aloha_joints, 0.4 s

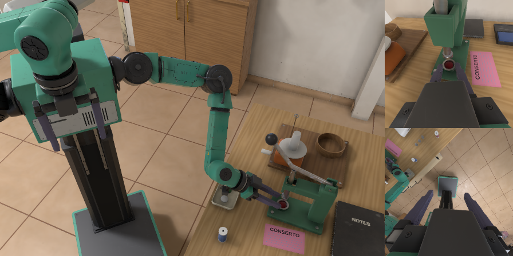R joints 152 4 -108 65 151 -107 60, 392 9 1347, 0 0 -100, 0 -100 0, 80. L joints 40 76 -92 96 4 -68 133, 432 535 873, 38 74 -56, 89 -46 0, 32. Torso joints 829. Camera 910 47 1850, -65 26 -71, 37 93 0
[0.702, 1.331, -1.598, 1.684, 0.062, -1.184, 2.323, 0.40, 2.652, 0.068, -1.883, 1.130, 2.632, -1.872, 1.053, 1.00, 0.829]

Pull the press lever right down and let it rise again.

[0.742, 1.514, -1.517, 2.112, 0.259, -1.393, 2.189, 0.71, 2.651, 0.066, -1.883, 1.127, 2.631, -1.873, 1.053, 1.00, 0.829]
